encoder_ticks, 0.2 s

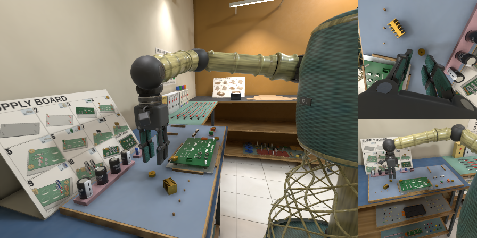R joints 99 7 79 85 -80 -82 4, 734 202 85, 0 0 -100, 95 -31 0, 33. Torso joints 559. Base. Camera 627 648 300, 7 -97 -24, -100 -6 -5
3174,2130,2952,3013,1136,1120,2092,33,559,0,0,2048

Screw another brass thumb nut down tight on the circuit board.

3157,2118,2962,2991,1120,1115,1852,33,559,0,0,2048
